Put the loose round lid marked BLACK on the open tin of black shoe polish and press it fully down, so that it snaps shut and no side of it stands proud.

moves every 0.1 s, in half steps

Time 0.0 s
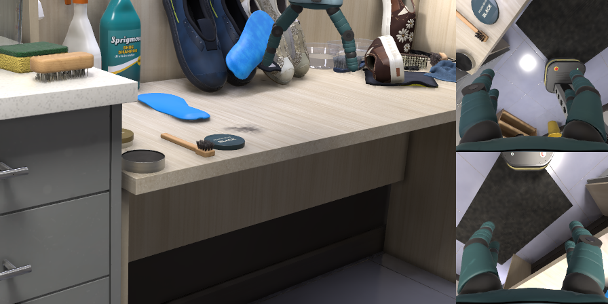C517 R628544549500600500400500507112t519434631i519566631m481566631r481434631e695499516 L536547535500600500600500492112t519566631i519434631m481434631r481566631e503507471

R502502503 L505500508t500499500i500501500m500501500r500499500
L492506524500506500500t500488500i500512500m500512500r500488500
L474516545500518500500
L452532570498534501500t500489500i500511500m500511500r500489500
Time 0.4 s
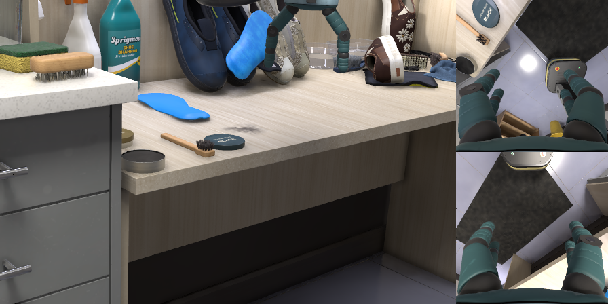C517 R628544549500600501400500507112t519434631i519566631m481566631r481434631e695499516 L534548538500600500599500487095t519555631i519444632m481444632r481556631e503509472

L432548595498550501500i500508501m500508501r500492501
L417560609499560503500t500477500i500535499m500535499r500465499
L411568615501564502500t500493501i500511501m500511501r500489501
L409576614501566502500t500475497i500536493m500536493r500464493
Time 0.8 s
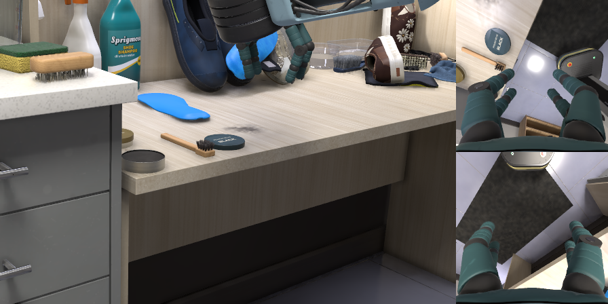C517 R628544549500600501400500507112t519434631i519566631m481566631r481434631e695499516 L521556553501600499591499459060t519541632i519465633m481465633r481535633e509520482

L409586611501566502500t500511499i500485498m500485498r500515498
L417594604502566503500t500512499i500482499m500482499r500518499
L427602591502562503500
L443600571502548503500
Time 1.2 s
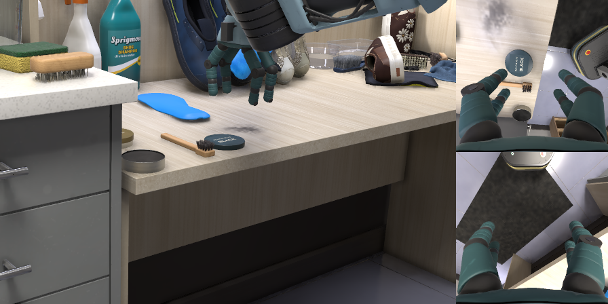C517 R628544549500600501400500507112t519434631i519566631m481566631r481434631e695499516 L509570568501600498572498431081t519549631i519452632m481452632r481548632e517524494

L460592549502530503500
L477572531
L487548517
L495526510
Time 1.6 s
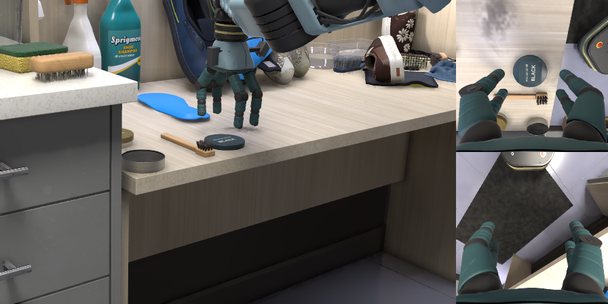C517 R628544549500600501400500507112t519434631i519566631m481566631r481434631e695499516 L505580572500600499565499424084t519550631i519450631m481450631r481550631e523525501

hold
hold
hold
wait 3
L500504507
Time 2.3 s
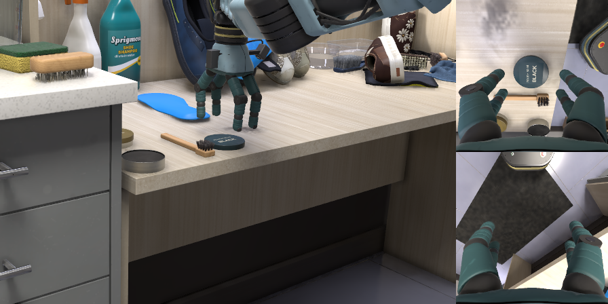C517 R628544549500600501400500507112t519434631i519566631m481566631r481434631e695499516 L505581573500600499565500424084t519550631i519450631m481450631r481550631e523526501

L501506509
hold
L500504507
hold
hold
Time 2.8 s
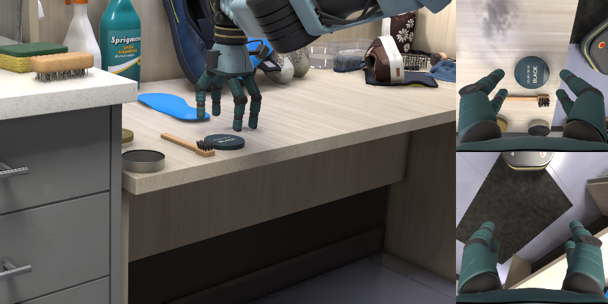C517 R628544549500600501400500507112t519434631i519566631m481566631r481434631e695499516 L505582573500600499565500424084t519550631i519450631m481450631r481550631e524525501

L499514506t500497500i500504500m500504500r500496500
L499526506t500488500i500518500m500518500r500482500
L499540506500502500500t500497500i500503500m500503500r500497500
L499548506t500484499i500523498m500523498r500477498
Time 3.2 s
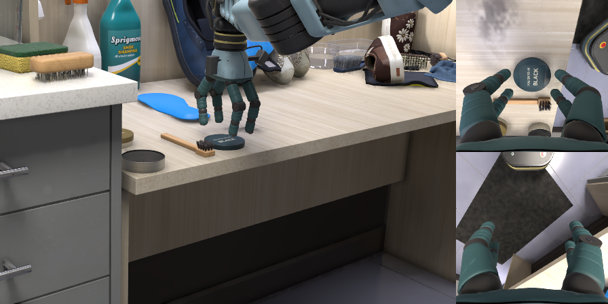C517 R628544549500600501400500507112t519434631i519566631m481566631r481434631e695499516 L505585573500600499565500424068t519543631i519459632m481459632r481541632e525526502

L499548506t500504500i500494500m500494500r500506500
L499540506
L499530506i500488500m500488500r500512500
L499522506
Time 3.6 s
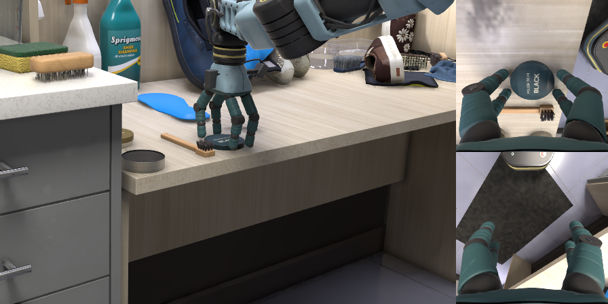C517 R628544549500600501400500507112t519434631i519566631m481566631r481434631e695499516 L505591573500600499565500424075t519546631i519455632m481455632r481545632e527528503

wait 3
Li500499500
hold
Li500498500
Lt500495500i500504500m500504500r500496500
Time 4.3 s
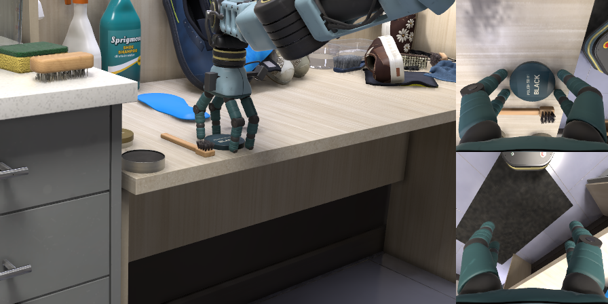C517 R628544549500600501400500507112t519434631i519566631m481566631r481434631e695499516 L505591573500600500565500424076t519547631i519455631m481454631r481546631e527528503

hold
hold
L500506504t500495500i500504500m500504500r500496500
Lt500495500i500504500m500504500r500496500
Lt500495500i500505500m500504500r500496500
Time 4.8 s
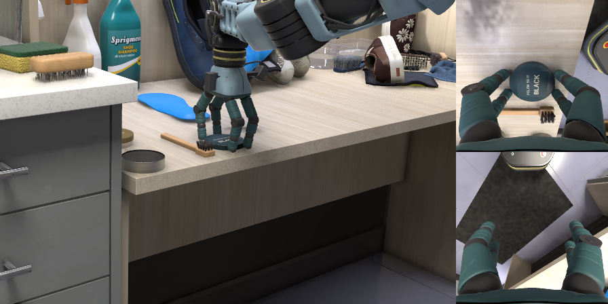C517 R628544549500600501400500507112t519434631i519566631m481566631r481434631e695499516 L505591573500600500565500424067t519541631i519458631m481458631r481542631e527528503

Lt500495500i500505500m500504500r500496500
Lt500499500i500505500m500500499r500495500
Li500501500r500500499
Lt500492499i500513499m500513499r500488499
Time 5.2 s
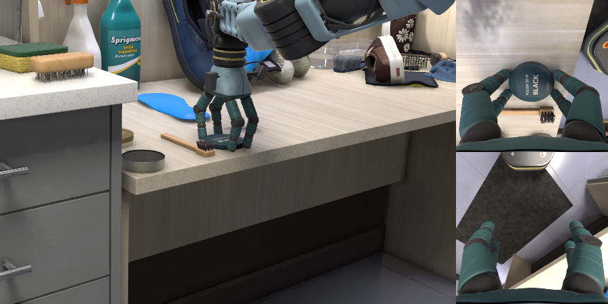C517 R628544549500600501400500507112t519434631i519566631m481566631r481434631e695499516 L505591573500600500565500424064t519539631i519459631m481458631r481540631e527528503

Lt500483497i500526496m500527496r500475496
Lt500476495i500536491m500536492r500465492
L499502506
L497478502
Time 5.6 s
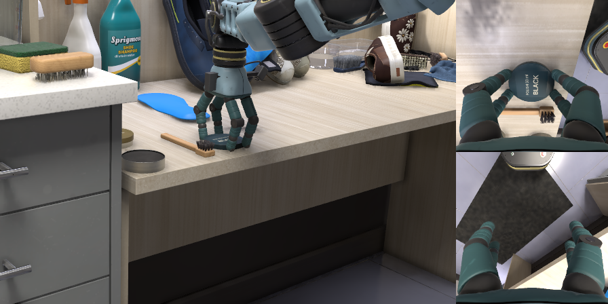C517 R628544549500600501400500507112t519434631i519566631m481566631r481434631e695499516 L505591573500600500565500424059t519536630i519461631m481461631r481537631e527528503

L491448496498500501500
L475414478496500505500
L458398456492500510500
L436404432490500514500e425462426
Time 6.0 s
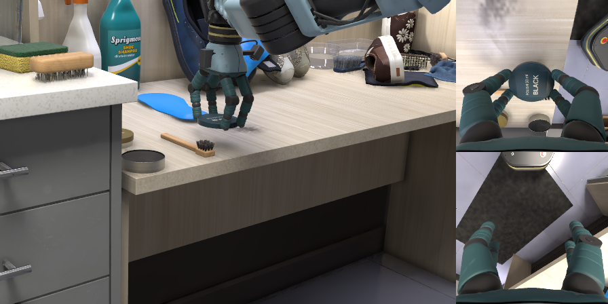C517 R628544549500600500400500507112t519434631i519566631m481566631r481434631e695499516 L501579569497600498565500424059t519536630i519461631m481461631r481537631e522526499

L420420413486500516500
L408444399485500514500
L402464394485500514500
L402484394485500514500
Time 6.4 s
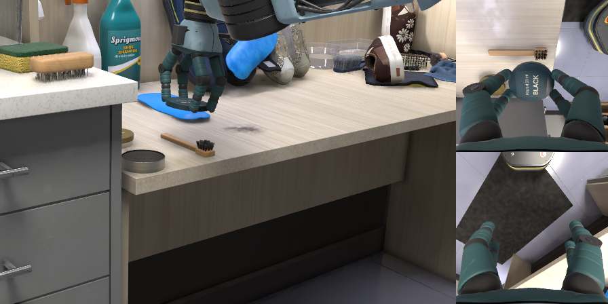C517 R628544549500600500400500507112t519434631i519566631m481566631r481434631e695499516 L486570553489599491565501424059t519536630i519461631m481461631r481537631e512520488

L408498399487500513500
L423508416
L439516437494500506500
L460516459
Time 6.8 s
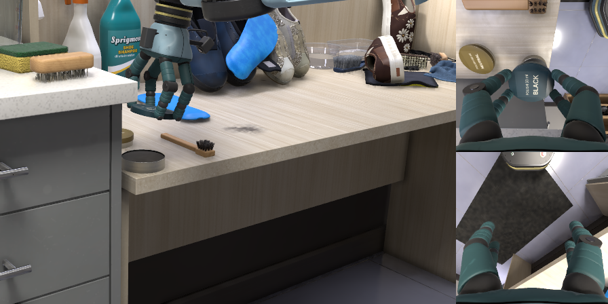C517 R628544549500600501400500507112t519434631i519566631m481566631r481434631e695499516 L475571540484598487565500424059t519536630i519461631m481461631r481537631e505514477

L476514480
L489512493
L496512500
hold
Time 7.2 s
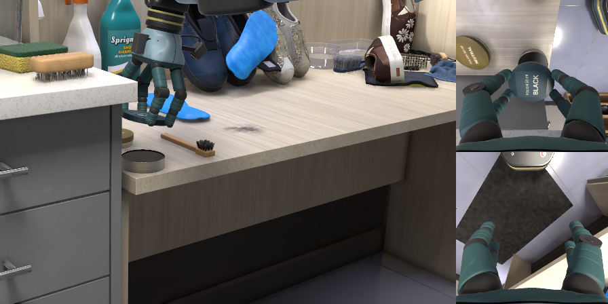C517 R628544549500600500400500507112t519434631i519566631m481566631r481434631e695499516 L473573538484598487565500424059t519536630i519461631m481461631r481537631e504513475

hold
hold
hold
L503526505
L509548506500498500500
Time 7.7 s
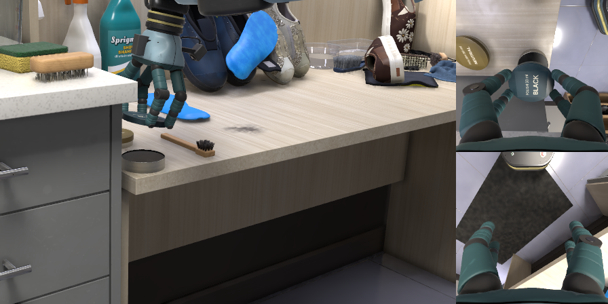C517 R628544549500600501400500507112t519434631i519566631m481566631r481434631e695499516 L473573538484598487565500424059t519536630i519461631m481461631r481537631e504513475

L510568508
L508572509501498497500
L504560507
L499542503
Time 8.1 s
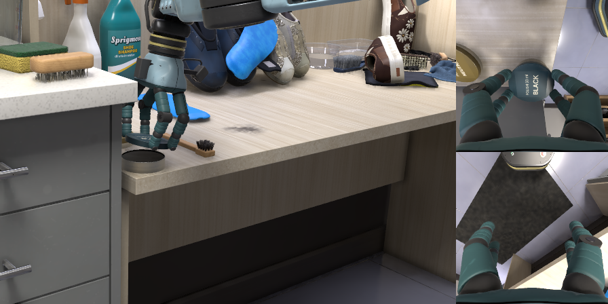C517 R628544549500600501400500507112t519434631i519566631m481566631r481434631e695499516 L474582538485598487565500424059t519536630i519461631m481461631r481537631e506517476

L491526496503500498500
L485516491504500495500
L482512490510500489500
L485510491514500484500
